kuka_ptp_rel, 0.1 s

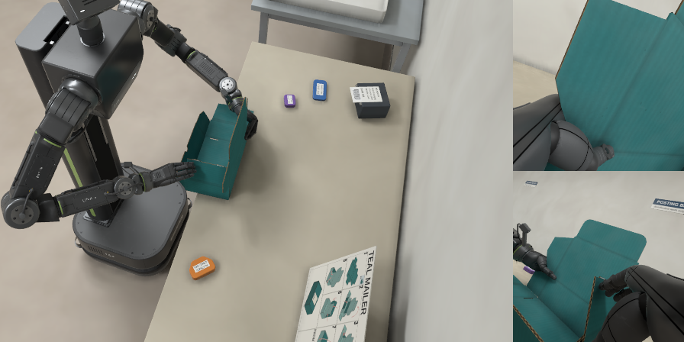R joints -27 55 -22 133 -17 -2 62, 341 -114 918, 39 58 -72, 66 38 66, 81, tips 13 -11 103, 18 90 104, 3 90 105, -11 90 103, -24 88 85. L joints -1 36 -22 100 107 -20 -5, 484 124 883, 15 -93 -33, -98 -11 -14, 0, tips 16 -32 103, 18 -42 105, 4 -41 104, -11 -40 102, -23 -40 91. Torso joints 764. Base. Camera 794 -928 2373, -13 52 -84, 95 32 6

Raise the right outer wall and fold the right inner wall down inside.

R: PTP_REL {A1 -0.56, A2 -3.84, A3 -0.59, A4 -0.55, A5 -1.95, A6 0.18, A7 -1.80}
L: GRIP(0.1)
